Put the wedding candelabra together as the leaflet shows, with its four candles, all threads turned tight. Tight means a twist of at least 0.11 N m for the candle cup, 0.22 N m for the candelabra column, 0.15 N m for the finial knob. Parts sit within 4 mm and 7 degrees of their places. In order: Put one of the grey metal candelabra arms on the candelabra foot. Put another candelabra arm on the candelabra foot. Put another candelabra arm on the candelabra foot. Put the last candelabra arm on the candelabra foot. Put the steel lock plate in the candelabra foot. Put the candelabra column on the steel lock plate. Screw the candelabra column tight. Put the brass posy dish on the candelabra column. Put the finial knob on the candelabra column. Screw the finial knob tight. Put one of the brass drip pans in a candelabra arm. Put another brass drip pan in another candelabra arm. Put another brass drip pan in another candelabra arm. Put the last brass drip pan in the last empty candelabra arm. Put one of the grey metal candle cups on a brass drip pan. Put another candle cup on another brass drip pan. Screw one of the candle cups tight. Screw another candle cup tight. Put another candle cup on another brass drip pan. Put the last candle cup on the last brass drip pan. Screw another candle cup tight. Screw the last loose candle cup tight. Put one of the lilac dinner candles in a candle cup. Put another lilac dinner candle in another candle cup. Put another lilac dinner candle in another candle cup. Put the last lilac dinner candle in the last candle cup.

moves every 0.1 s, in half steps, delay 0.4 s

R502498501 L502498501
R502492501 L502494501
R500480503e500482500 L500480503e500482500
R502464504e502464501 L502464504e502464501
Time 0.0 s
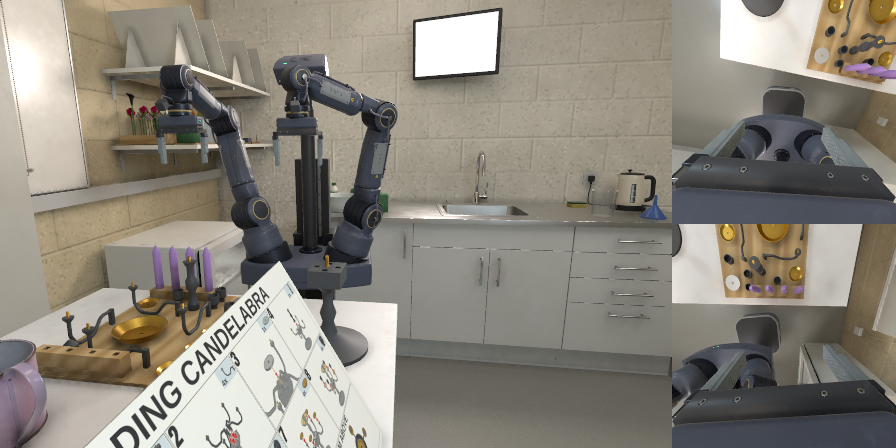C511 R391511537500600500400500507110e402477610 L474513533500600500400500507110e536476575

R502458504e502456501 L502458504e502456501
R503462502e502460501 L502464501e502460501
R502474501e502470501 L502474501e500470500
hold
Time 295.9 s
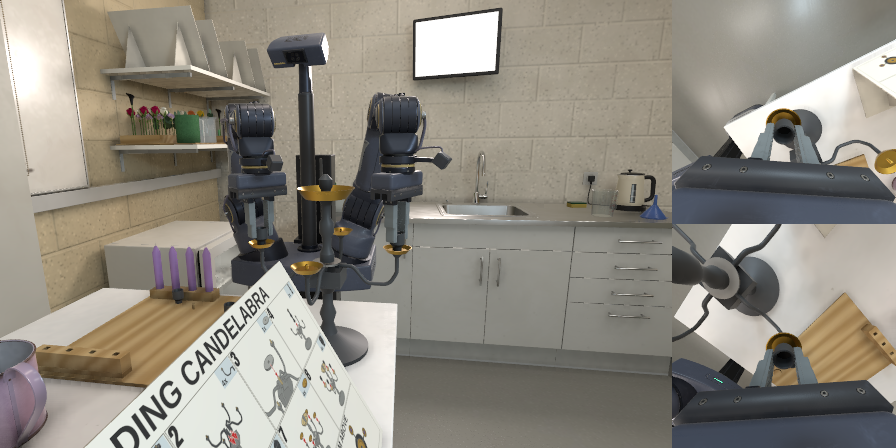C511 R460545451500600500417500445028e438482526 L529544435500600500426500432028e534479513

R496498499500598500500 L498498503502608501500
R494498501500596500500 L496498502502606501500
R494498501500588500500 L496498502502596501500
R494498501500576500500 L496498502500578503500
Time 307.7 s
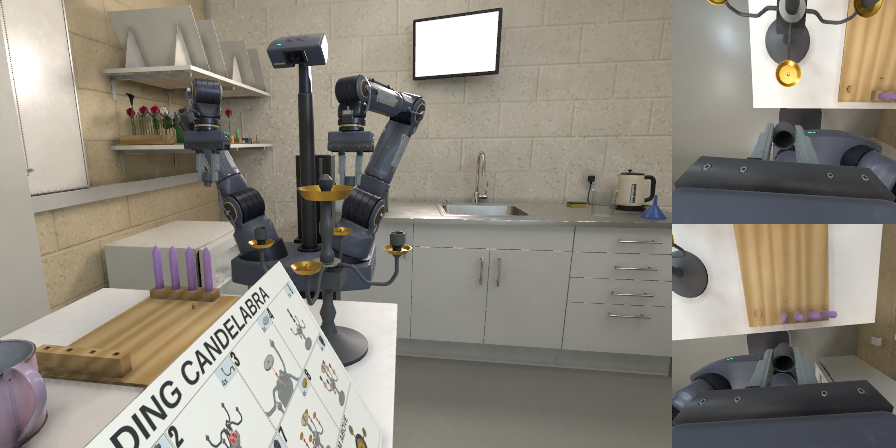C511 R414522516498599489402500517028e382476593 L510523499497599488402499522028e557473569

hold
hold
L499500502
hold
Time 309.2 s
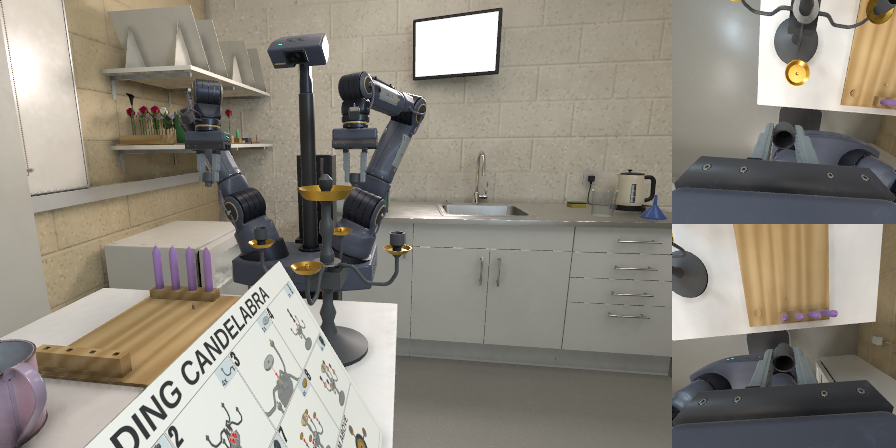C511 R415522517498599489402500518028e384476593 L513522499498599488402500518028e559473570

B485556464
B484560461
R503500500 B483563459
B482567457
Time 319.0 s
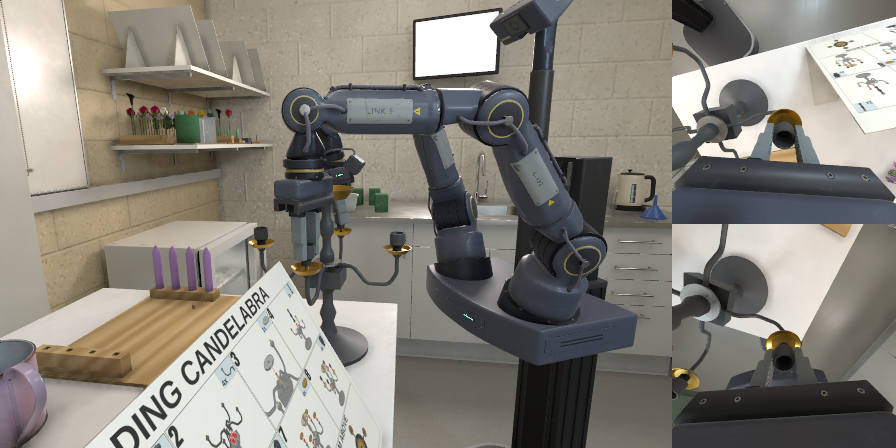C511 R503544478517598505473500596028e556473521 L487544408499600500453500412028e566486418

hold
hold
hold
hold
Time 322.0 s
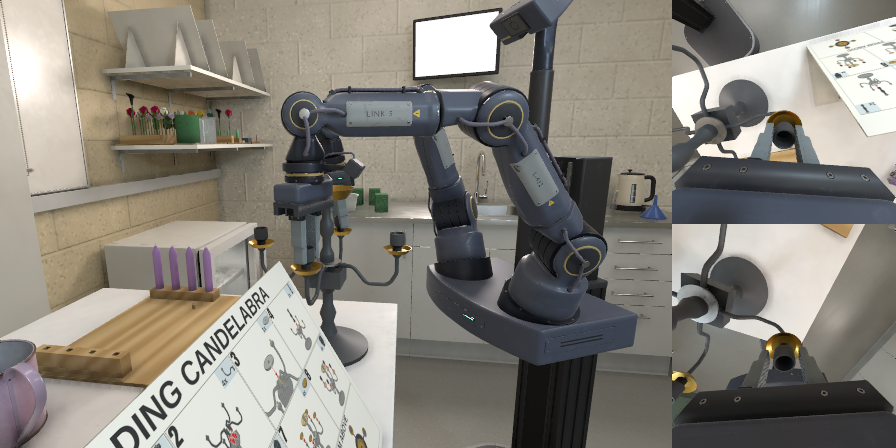C511 R503545478515599504473500596041e557473521 L487546408500600501453500412028e565486418

hold
R502498501499500502500
hold
hold
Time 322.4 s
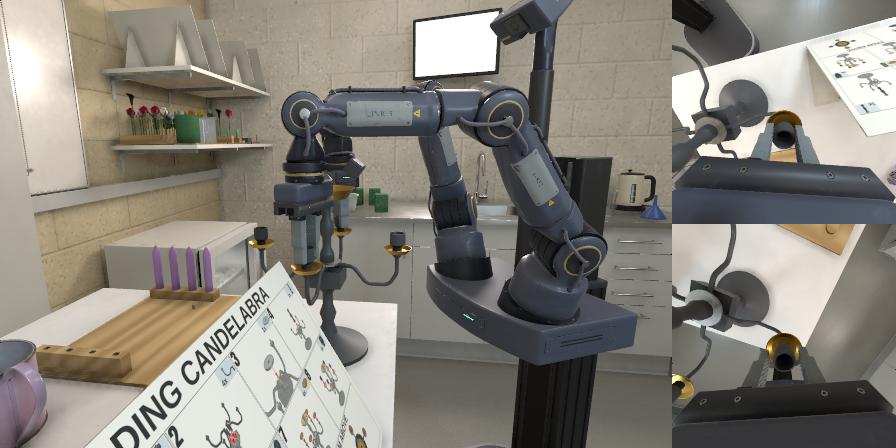C511 R503545478502600501472500596041e561470525 L487546408500600500453500412028e565486418

L502498501
hold
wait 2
R503500502500500500479
hold
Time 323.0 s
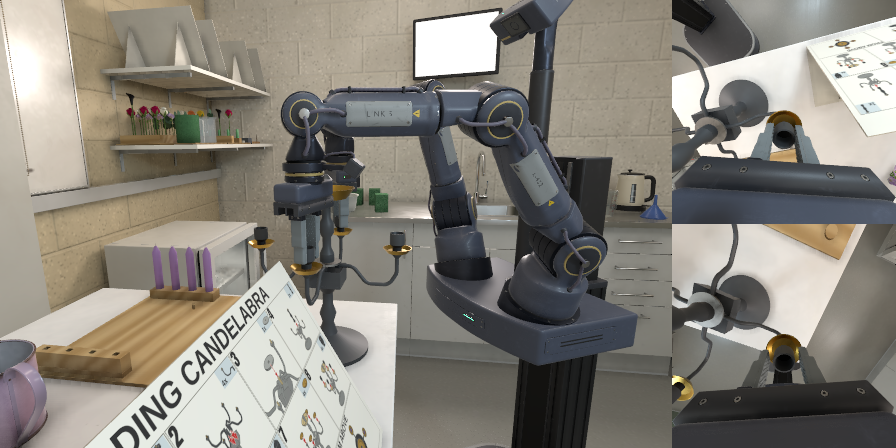C511 R502545478500600500472500596041e562470526 L487546408500600500453500412028e565486418

hold
R502498501
hold
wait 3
R502498501500520500500 L503500502499544502500
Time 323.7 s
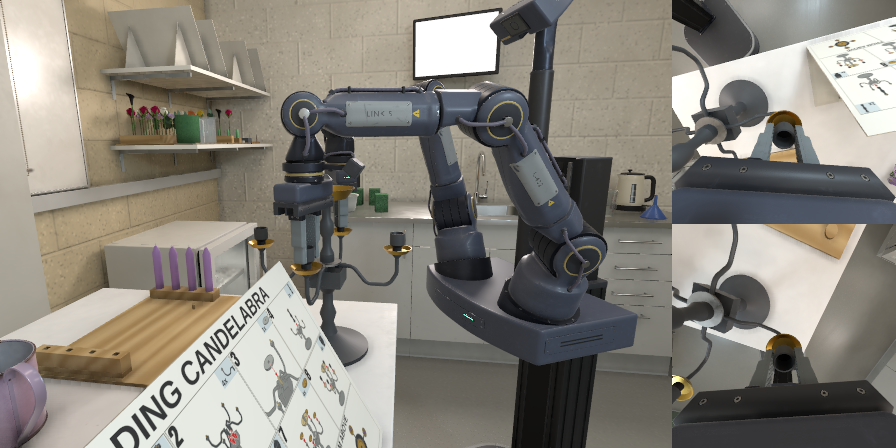C511 R503545478500600500472500596028e562470526 L487545408500600500453500412028e565486418

R502498501500540500500 L503502502499590502500
R502498501500548500500 L503502502500608500500
R502498501499546502500 L502502504498606499500
R502498501499546502500 L502502504498608499500
R502498501500548500500 L502502504500608500500
R502498501500546500500 L504502505500604500500
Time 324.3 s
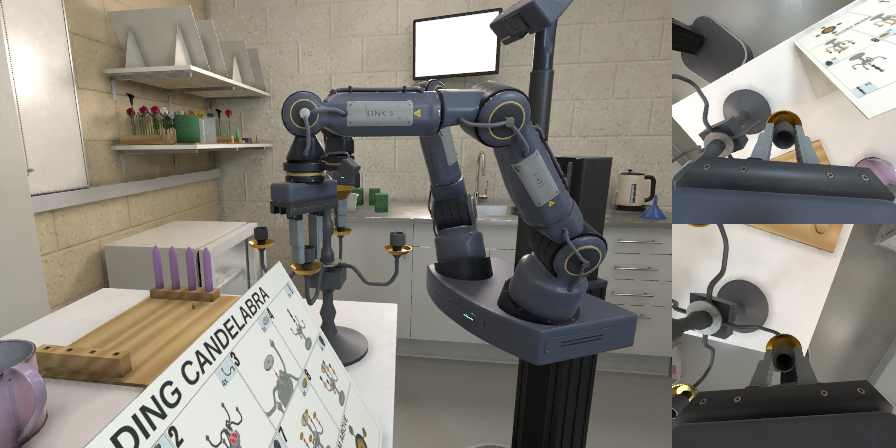C511 R503545478501600500487500599028e563470525 L487545408499600500427500432028e566486417

R502498501500546500500 L504502505498606499500
R502498501500546500500 L504502505498606499500
R503498502499546502500 L502502504500608500500e497514481
R503498502499546502500 L502502504500608500500
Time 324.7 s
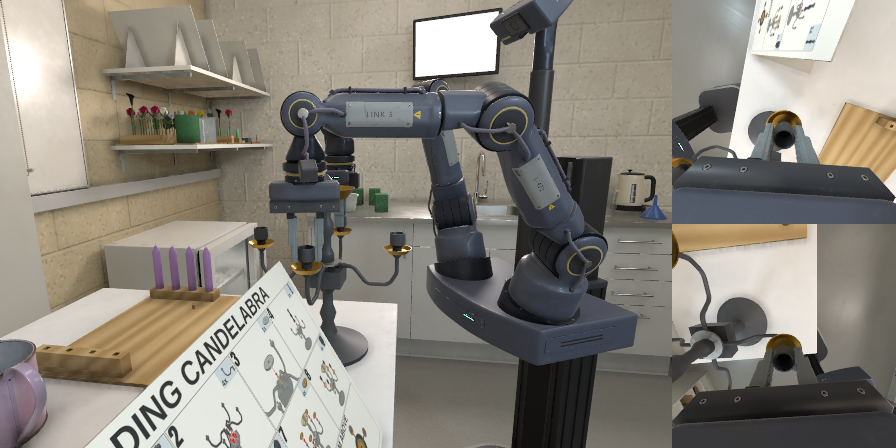C511 R502545478501600500522500597028e564470523 L487546408500600500400500505028e566488414

R502498501500546500500 L502502504498608499500
R502498501500546500500 L502502504498606499500
R502498501500548500500 L503502502498608499500
R502498501500546500500 L503502502498608499500
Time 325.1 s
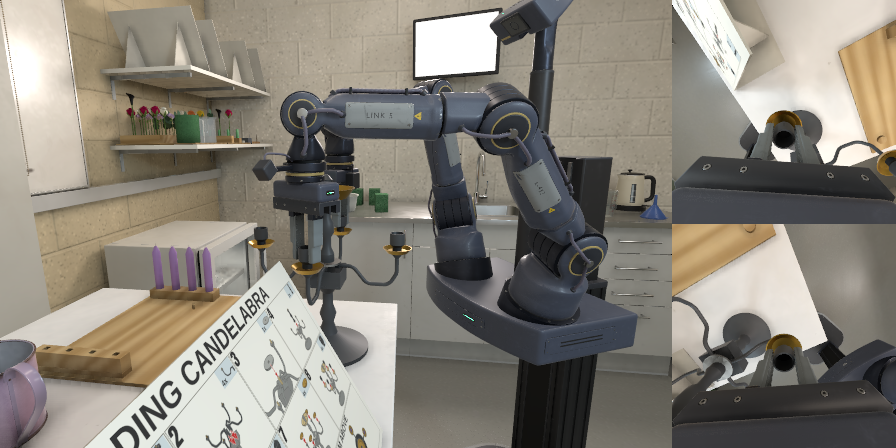C511 R503545478500600500554500584028e566470521 L487545408499600500434500575028e566489410

R502498501500546500500 L503502502498610499500
R502498501500546500500e509502480 L503502502497606500500
R503498502500546500500 L503502502499606502500
R503500502500548500500 L503502502498608499500e495516482
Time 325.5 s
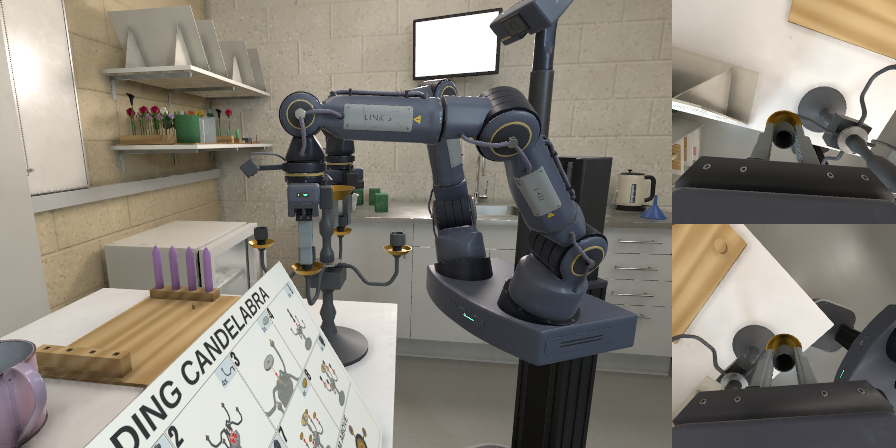C511 R503545478500600500580500560028e567470519 L487546408500600500508500600028e566491407

R503498502500546500500 L502500501497606500500
R502498501500546500500 L502502501499606502500
R502498501500546500500 L502500501499606502500
R502498501500546500500 L502500501497608500500
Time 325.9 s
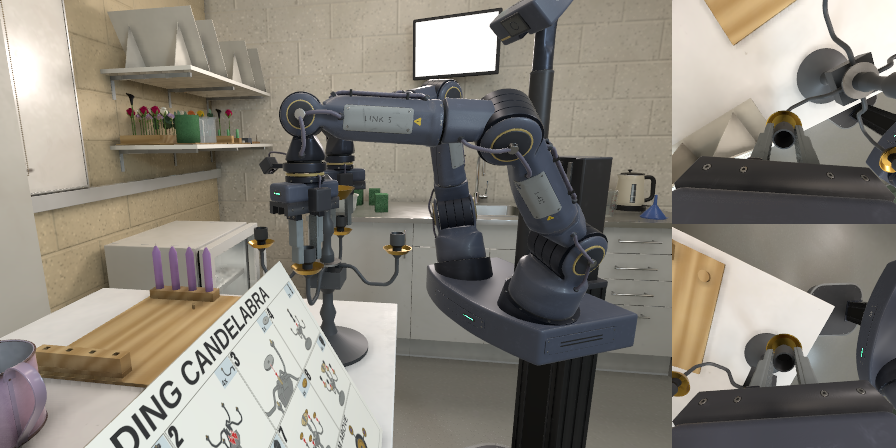C511 R503545477500600500596500528028e569470516 L487546408499600501578500563028e566492405

R500498503500546500500 L502500501497608500500
R500498503500546500500 L502500501499608502500
R502498501500544500511 L502502501500600500510
R503498502500528500500 L502500501499564502500
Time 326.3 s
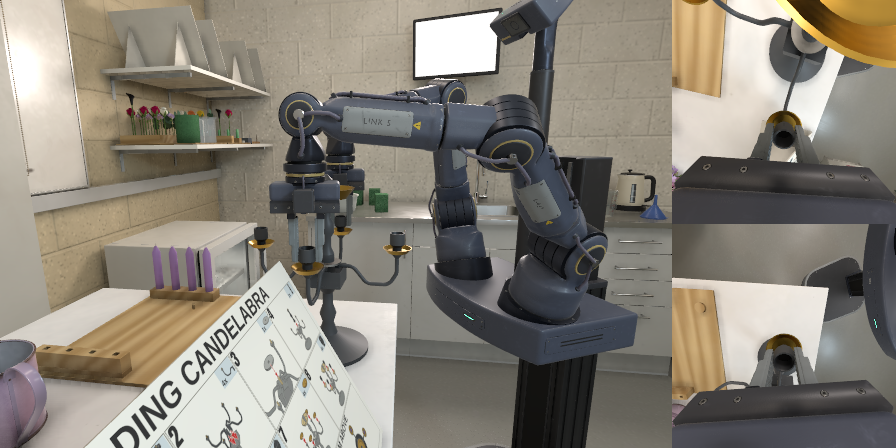C511 R503545477500600500600500493028e571470513 L487546408500600501599500488028e566495402

L502500501499524502500
hold
R502500501
hold
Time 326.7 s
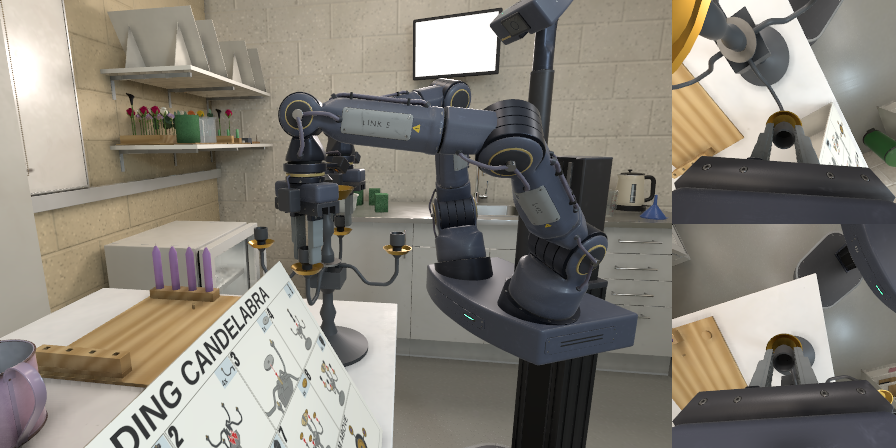C511 R503545477500600500592500460028e573471510 L488546408500600501562500422028e565497400

hold
L500498503
R503498502500492500500 L500498503500494500500
R503498502500456500500 L502498504500464500500
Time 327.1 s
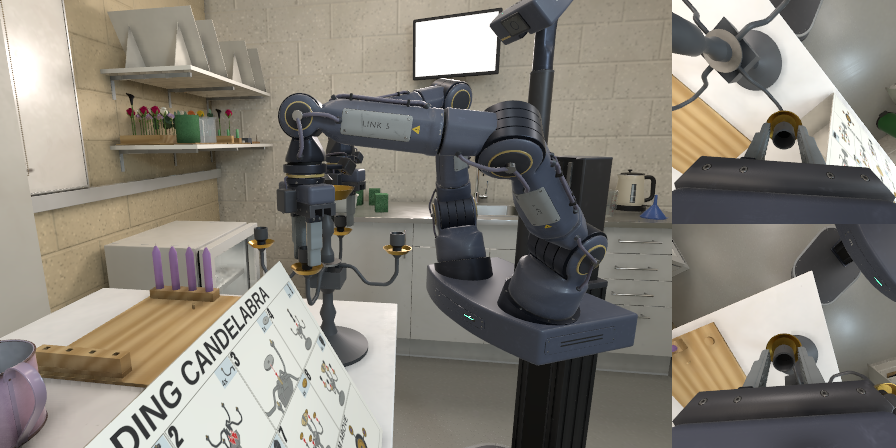C511 R503545477500600500590500456039e573471509 L487546408500600500554500416038e565497399

R502500504500416500500 L502498504500432500500e497500505
R502500504500398500500 L502498504500416500500
R502498501500394500500 L502498501500412500500
R502498501499392502500 L502498501500412500500
R502498501499392502500 L502498501500414500500
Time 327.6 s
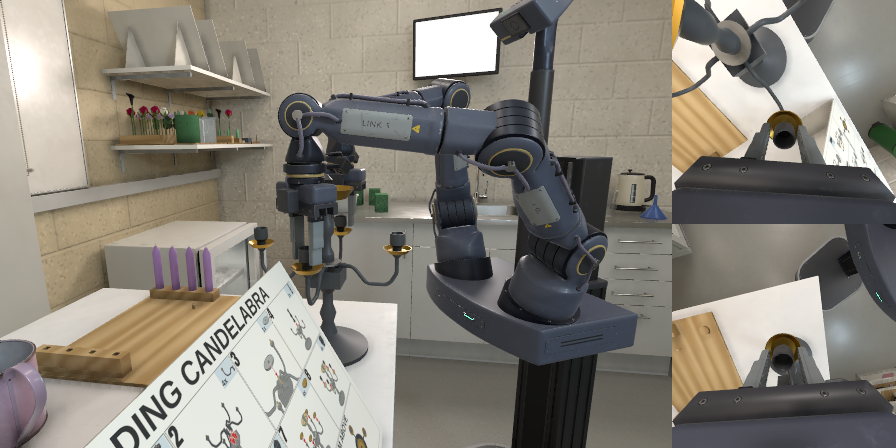C511 R503545477500600500598500478039e572471511 L487546408500600500568501427038e565497400

R503498502500392500500 L503498502500414500500
R503498502500392500500 L503498502500412500500
R500500503500396500500e484502516 L503498502500414500500
R502500501500392500500 L502498501500412500500
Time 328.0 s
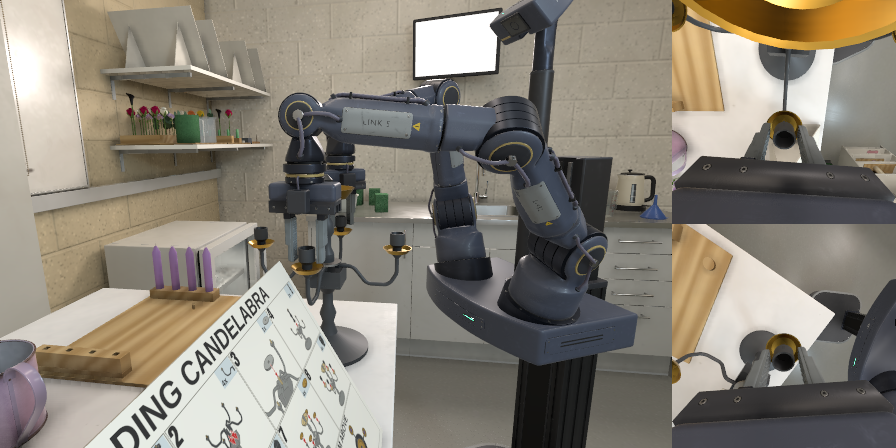C511 R503545478500600500584500554039e568470518 L487546408500600500599500483038e565495401

R502498501500394500500 L502498501500414500500e495500507
R502498504500394500500 L502498501500414500500
R502498501500394500500 L502500501500414500500
R502500501500394500500 L502498504500414500500
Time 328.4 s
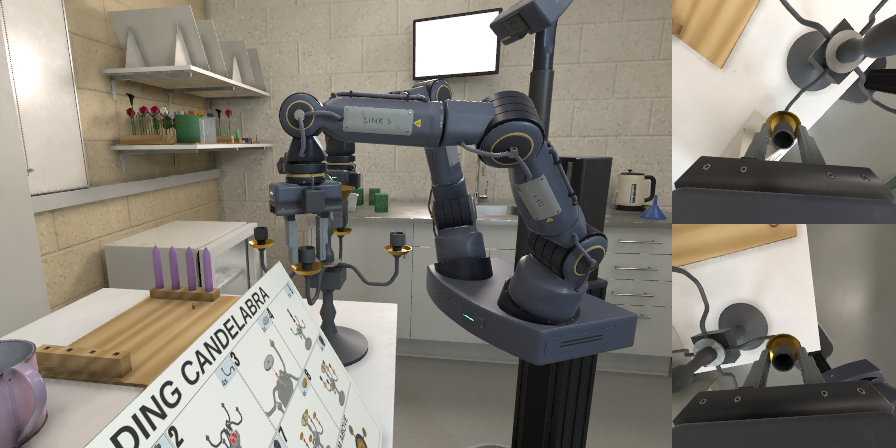C511 R503545478500600500519500598039e565469523 L487546408500600500588500547038e566493404

R502500501500392500500 L503498502500412500500
R503498502500392500500 L502498501500412500500
R502498501500394500500 L502498501500414500500
R502498501500394500500 L502498501502414501500
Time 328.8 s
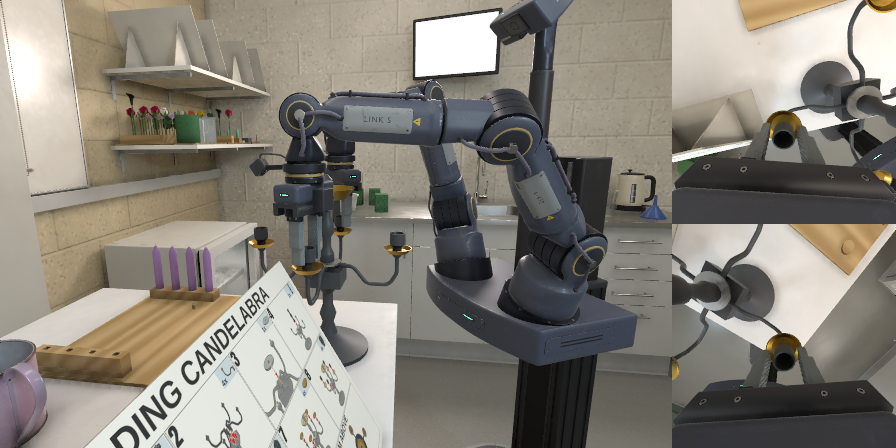C511 R503545478500600500443500582039e561470528 L487546408500600500542500591038e566492406

R502500501500394500500e489502509 L502498501502414501500
R503498502500394500500 L503498502500414500500
R503498502500392500500 L504500501500412500500
R502500501500394500500 L503500502500414500500e498500506
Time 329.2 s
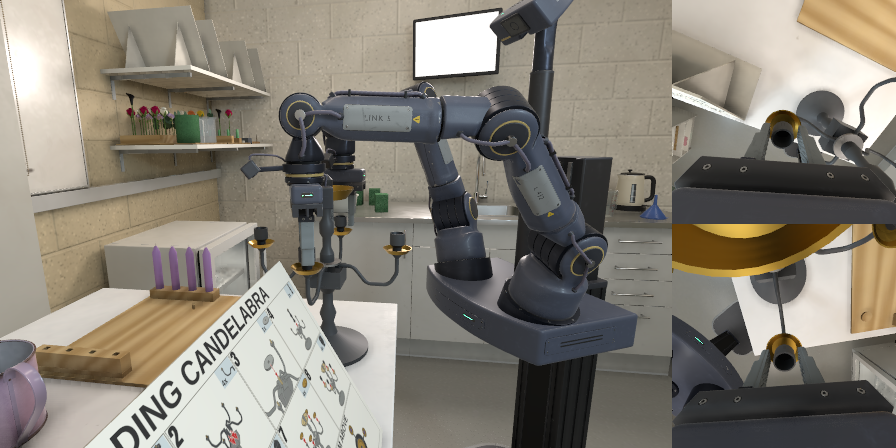C511 R503545478500600500401500516039e558471532 L487546408500600500478500598038e566490409

R502500501500392500500 L502498501500412500500
R502498501500394500500 L502498501500414500500
R502498501497394500500 L502498501500414500500
R502498501497402500500 L502498501500420500500
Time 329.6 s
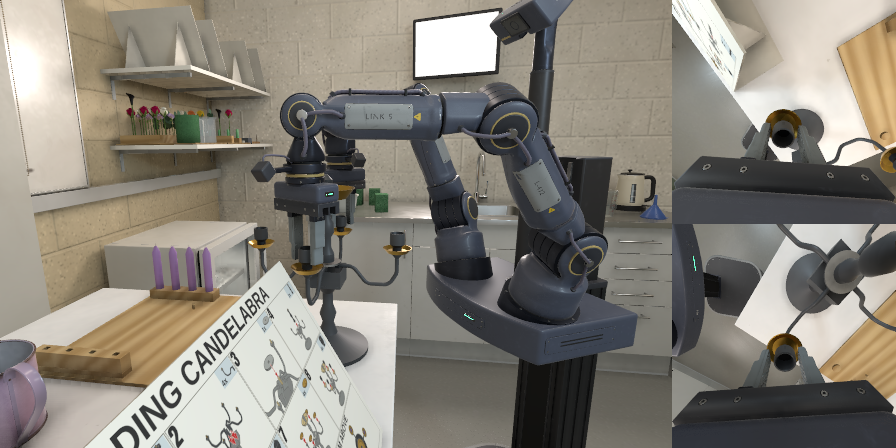C511 R503545478500600500420500440039e555471534 L487546408500600500423500564038e566489411

R502500501500436500500 L502498501500448500500
hold
hold
R503498502500500500481 L504500501500500500482
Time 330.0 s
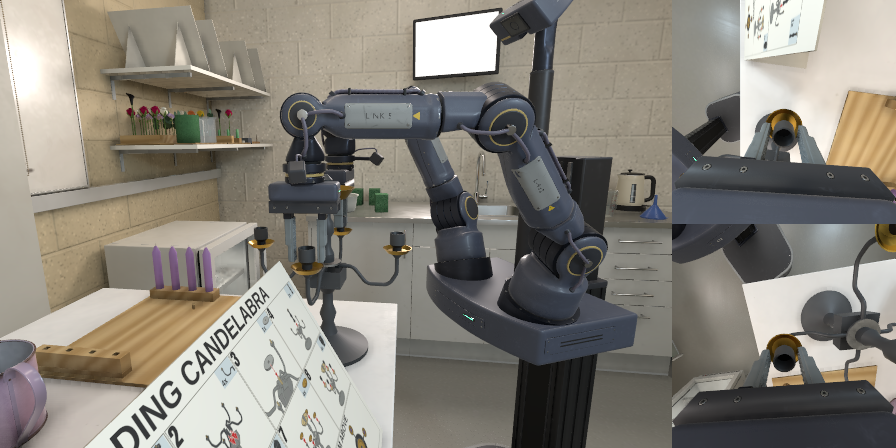C511 R503545478500600500487500401039e552473537 L487546408500600500400500505038e566488413

hold
L502498501
hold
hold
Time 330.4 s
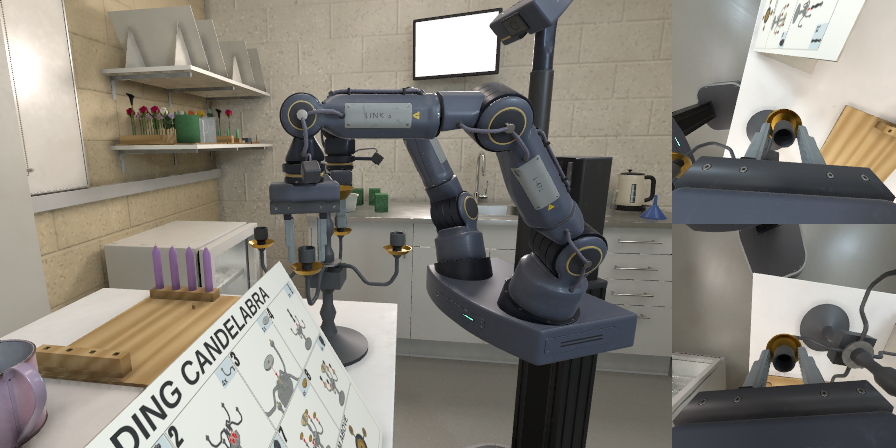C511 R503545478500600500505500400039e551474538 L487546408500600500400500490038e566488414

hold
R502498501
L502498501499500502490
hold
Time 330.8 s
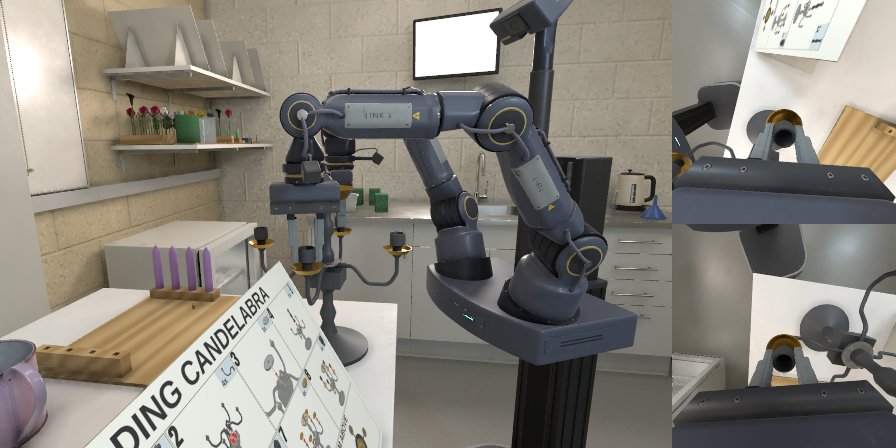C511 R503545478500600500506500400028e551473538 L487546408500600500400500490028e566488414

hold
R502498501500544500500 L502498501500536500500
R502498501500590500500 L502500501500572500500
R502498501500606500500 L502500501500586500500
R503498502502604501500e517492483 L502498501500586500500
R503498502502608501500 L502498501500588500500
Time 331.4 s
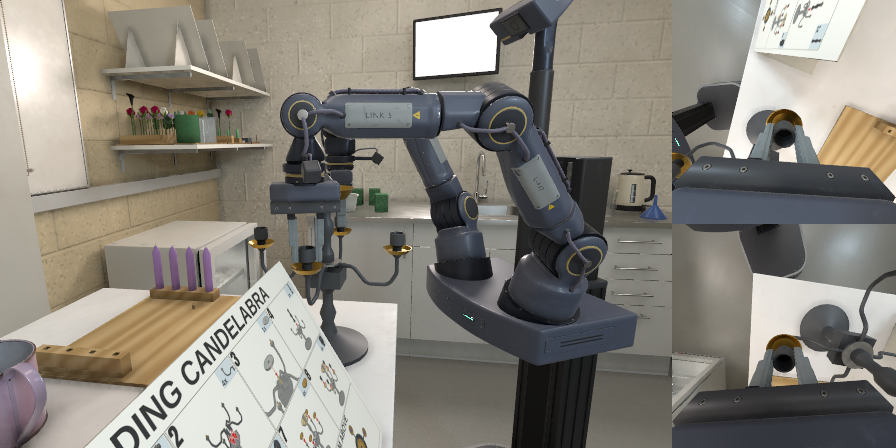C511 R503545478500600500505500400028e551474538 L487546408500600500400500490028e566487414

R503498502500606500500 L504498501500586500500
R502498504500606500500 L503498502500586500500
R502498504500606500500 L503498502500586500500e498512482
R502498504501606498500 L503498502500586500500
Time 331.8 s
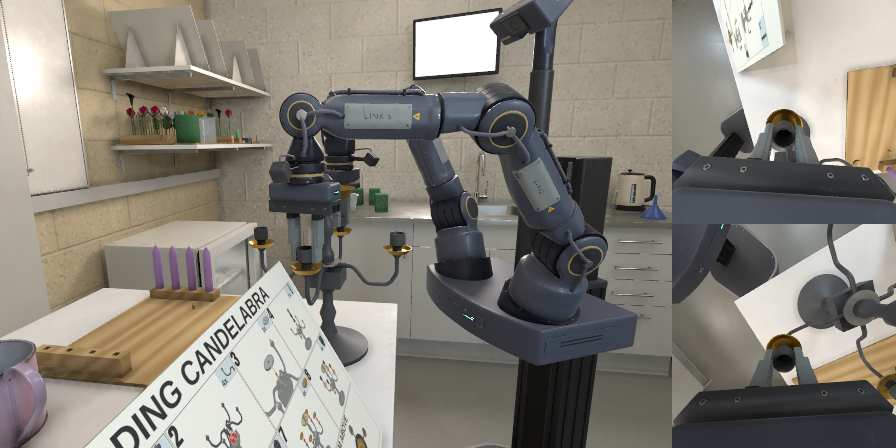C511 R503545477500600500438500422028e554472536 L487546408500600500412500547028e566488412

R502498504501606498500 L503498502500586500500
R503498502500608500500 L503498502500586500500
R505498503500608500500 L502498504500586500500
R505498503501604498500e516498474 L502498504500586500500
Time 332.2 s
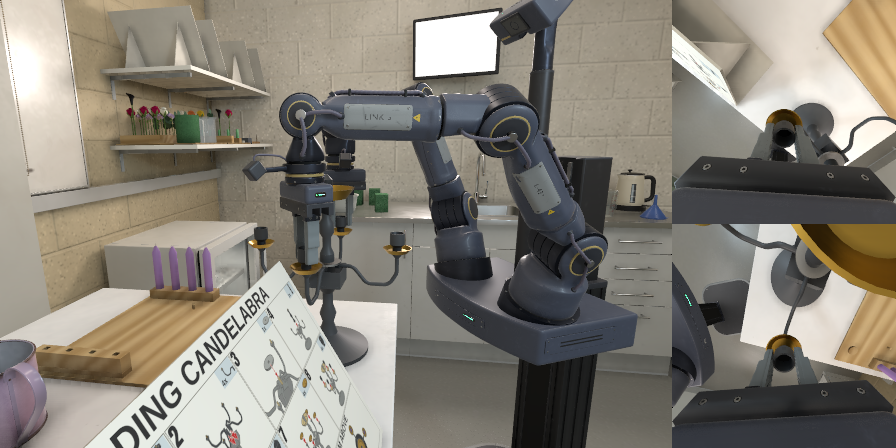C511 R503545477500600499400500491028e557471533 L487546408500600500459500591028e566490409

R502498504501606498500 L502500504500588500500
R502498504500608500500 L502500504500588500500
R502498504500608500500 L502500504500586500500
R503498502500604500500 L502500504500586500500
